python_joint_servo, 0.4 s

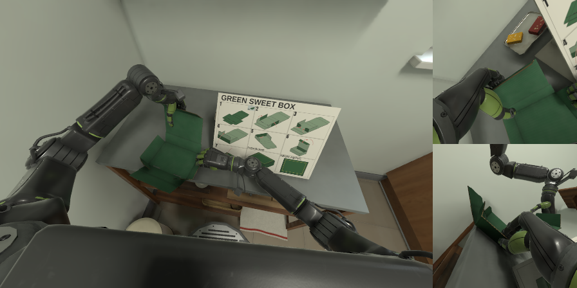R joints 20 19 -52 86 115 -33 -98, 391 107 850, 20 71 -67, 3 68 73, 0, tips 17 40 123, 20 52 125, 4 49 124, -13 47 121, -28 49 109. L joints 53 42 -46 100 53 -85 25, 526 208 978, -16 5 -99, -94 29 17, 65, tips 15 -7 124, 21 -87 125, 4 -87 125, -13 -87 122, -26 -84 111. Torso joints 476. Base. Head 5 55. Camera 95 7 1434, 57 5 -82, 9 -100 0
right.servo_j([0.349, 0.339, -0.909, 1.510, 2.013, -0.580, -1.703])
right.gripper.move(0.000)
right.move_thumb(0.017, 0.040, 0.123)
right.move_index(0.020, 0.052, 0.125)
right.move_middle(0.004, 0.049, 0.124)
right.move_ring(-0.013, 0.047, 0.121)
right.move_little(-0.028, 0.049, 0.109)
left.servo_j([0.927, 0.725, -0.805, 1.743, 0.925, -1.488, 0.431])
left.gripper.move(0.065)
left.move_thumb(0.015, -0.007, 0.124)
left.move_index(0.021, -0.087, 0.125)
left.move_middle(0.004, -0.087, 0.125)
left.move_ring(-0.013, -0.087, 0.122)
left.move_little(-0.026, -0.084, 0.111)
torso.move(0.476)
base.move(0.000, 0.000, 0.000)
head.move(0.086, 0.961)

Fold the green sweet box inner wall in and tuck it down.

right.servo_j([0.348, 0.339, -0.909, 1.510, 2.014, -0.578, -1.702])
right.move_thumb(0.020, 0.074, 0.104)
right.move_index(0.019, 0.030, 0.114)
right.move_middle(0.005, 0.041, 0.120)
right.move_ring(-0.012, 0.042, 0.118)
right.move_little(-0.027, 0.049, 0.109)
left.servo_j([0.922, 0.733, -0.802, 1.758, 0.928, -1.492, 0.438])
left.gripper.move(0.064)
left.move_index(0.021, -0.086, 0.125)
left.move_ring(-0.012, -0.088, 0.122)
left.move_little(-0.029, -0.092, 0.108)
